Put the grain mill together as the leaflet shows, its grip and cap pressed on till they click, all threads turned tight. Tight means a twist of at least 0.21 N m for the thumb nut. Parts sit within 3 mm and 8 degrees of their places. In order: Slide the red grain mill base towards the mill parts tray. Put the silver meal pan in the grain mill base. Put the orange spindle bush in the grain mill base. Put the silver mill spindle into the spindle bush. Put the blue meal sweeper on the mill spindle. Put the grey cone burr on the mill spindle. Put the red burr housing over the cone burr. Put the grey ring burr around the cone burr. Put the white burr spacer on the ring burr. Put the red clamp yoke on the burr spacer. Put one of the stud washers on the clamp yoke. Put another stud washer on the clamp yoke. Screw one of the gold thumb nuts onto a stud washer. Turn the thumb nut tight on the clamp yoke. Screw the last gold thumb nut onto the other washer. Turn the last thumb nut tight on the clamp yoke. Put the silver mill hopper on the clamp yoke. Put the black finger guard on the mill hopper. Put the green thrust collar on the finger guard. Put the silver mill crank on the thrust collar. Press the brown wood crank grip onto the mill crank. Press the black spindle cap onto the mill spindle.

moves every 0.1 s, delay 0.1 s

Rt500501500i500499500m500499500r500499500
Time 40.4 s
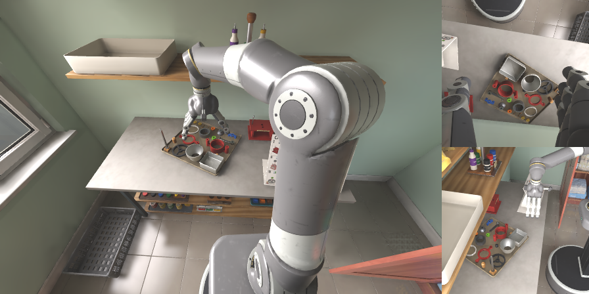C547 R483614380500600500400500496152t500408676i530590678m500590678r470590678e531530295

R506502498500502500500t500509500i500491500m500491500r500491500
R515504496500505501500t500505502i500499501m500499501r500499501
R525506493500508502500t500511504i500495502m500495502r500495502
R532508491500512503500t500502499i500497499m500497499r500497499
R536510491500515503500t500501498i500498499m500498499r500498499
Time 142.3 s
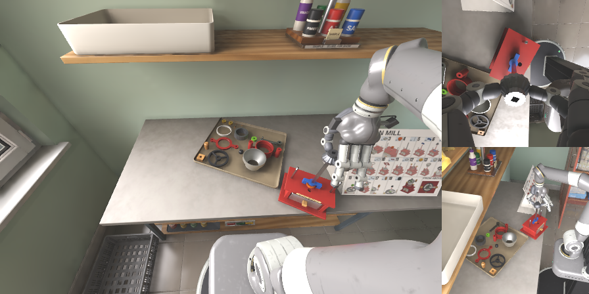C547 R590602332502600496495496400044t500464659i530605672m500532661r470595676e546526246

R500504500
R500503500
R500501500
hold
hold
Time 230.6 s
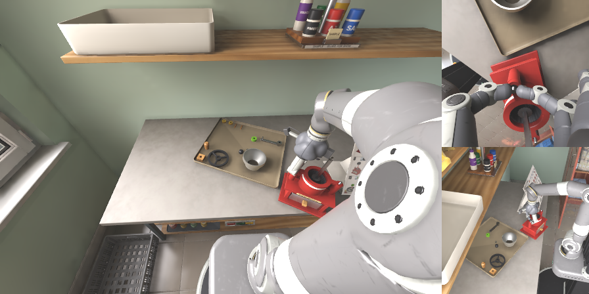C547 R575630341500600499574500567007t500482658i530611668m500512660r470611667e537524258

Rt500493500i500504497m500508500r500504497
Rt500496500i500509494m500507500r500509494
Ri500511492r500510492
Ri500509493r500508493
Ri500506495r500505495
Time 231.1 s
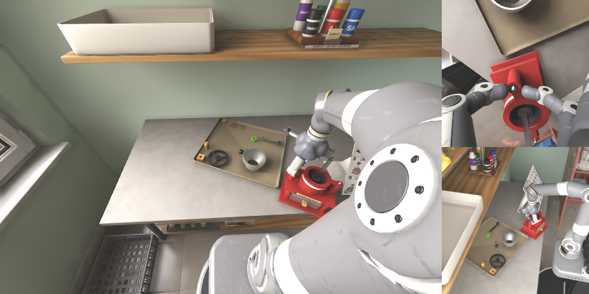C547 R575630341500600499574500567020t500477658i530620661m500520660r470619661e537524258

Rr500504497
Ri500502498
hold
Ri500501499
Ri500503497
R500495500
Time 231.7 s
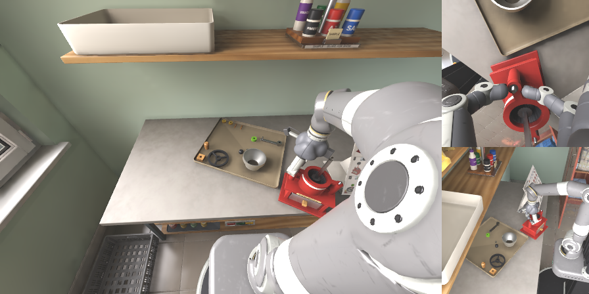C547 R575630341500600499574500567021t500477658i530622659m500521660r470624657e537524258

R500487500i500503497
R498482502500503500500i500503497m500501500
R494482508500508501500
R488489518501512501500
R482498528501515501500
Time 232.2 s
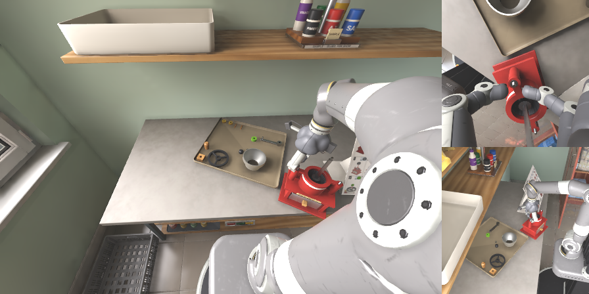C547 R574623343500600499578500563022t500477658i530622659m500521660r470624657e537524257

R478506535500516501500
R477511540500516501500
R477514541500516500500
R477515540501516500500
R477518540501516500500
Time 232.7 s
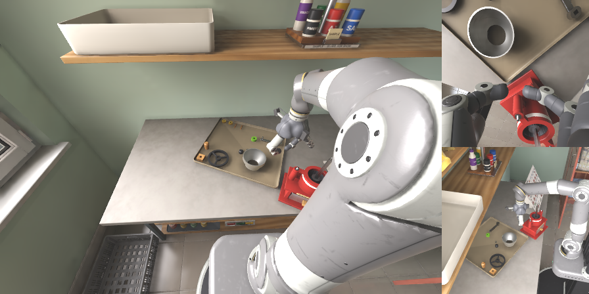C547 R562626362499600499593501536022t500477658i530622659m500522660r470624657e539524272

R478521539501516500500
R479524537501517500500
R479526534501517500500
R478529531501516500500
R478532529501516500500
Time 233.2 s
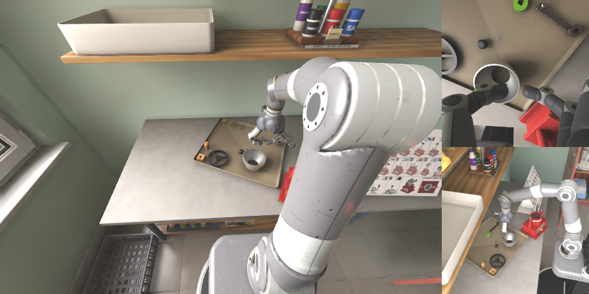C547 R550638383499600499600501504022t500477658i530622659m500522660r470624657e541529294

R480531526501515499500e498513531
R482527522501513499500
R486522518501510499500
R489515515501507499500
R493509510501504500500
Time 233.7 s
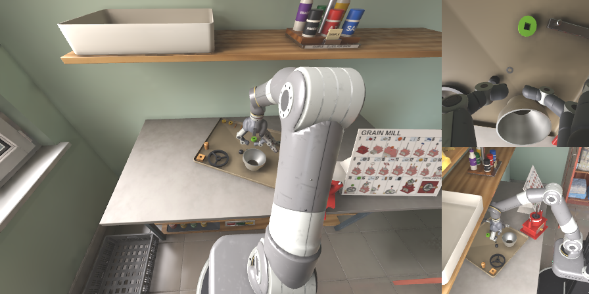C547 R539654397501600499598499478022t500477658i530622659m500522660r470624657e538537311

R497503504
hold
hold
hold
R501508499501500500500
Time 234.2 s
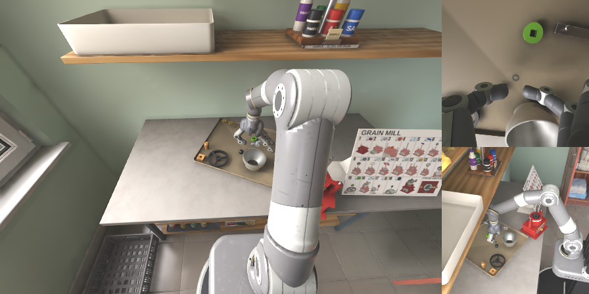C547 R537656399501600500597499475022t500477658i530622659m500522660r470624657e538539313

R502516499
R501520499
R500519500
R500516500
R500512500
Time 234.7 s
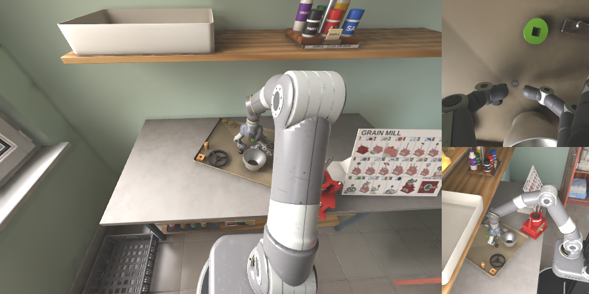C547 R537664399501600500597499475022t500477658i530622659m500522660r470624657e538541316

hold
R500501500
Rt500499500
hold
Rt500504500i500503498m500496500
Rm500495500
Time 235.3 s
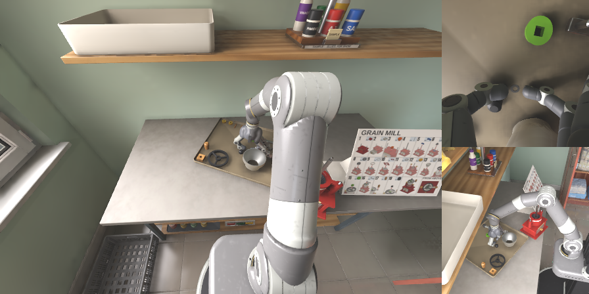C547 R537667399501600501597500475022t500477657i530622659m500522660r470624657e538542318

hold
Rt500504500m500495500
Rm500495500
Rt500503500
Rt500503500m500495500
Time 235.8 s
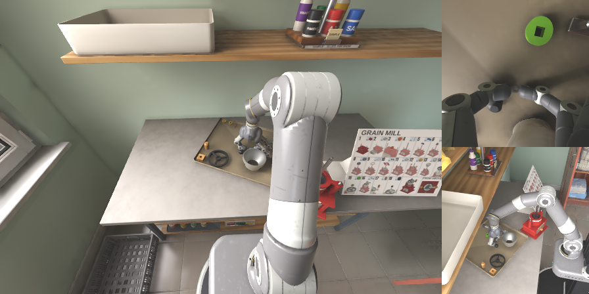C547 R537667399501600501597500475010t500481658i530624657m500515660r470624657e538542318

Rt500504500m500495500
Rt500500499m500499500
Rt500501498i500496504m500496497r500496503
R501500499t500502498i500493506r500493506
R500494499t500504499i500493506m500495498r500493506
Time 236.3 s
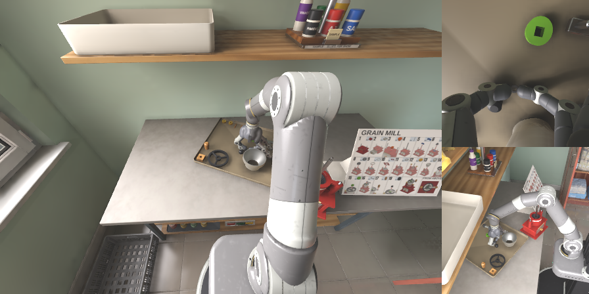C547 R537667399501600501597500475008t500481658i530623658m500513660r470622659e538542318

R500485499499499500500i500492506r500492506
R503475496i500492506r500492506
R508468490i500492506r500492506
R516465482500499500500t500503498i500492505m500495497r500492505
R524466476i500493504r500494504
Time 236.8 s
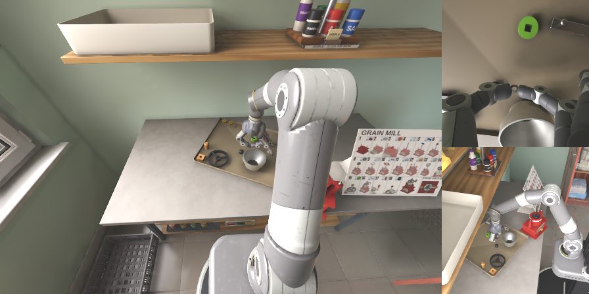C547 R540655396501600500597499476008t500482658i530611668m500513660r470611668e538538312

R529468474500499500500
R531469474i500494503r500496502
R533471473499498500500i500494503
R535472473
R535472473500499500500r500497501
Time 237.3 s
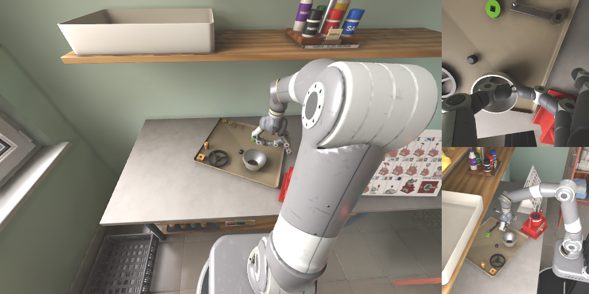C547 R557638381501600501598500478008t500482658i530602673m500513660r470603672e541529293

R535473474500498500500
R535473473
R535474473499498501500
R536474473
R535475473499498500500
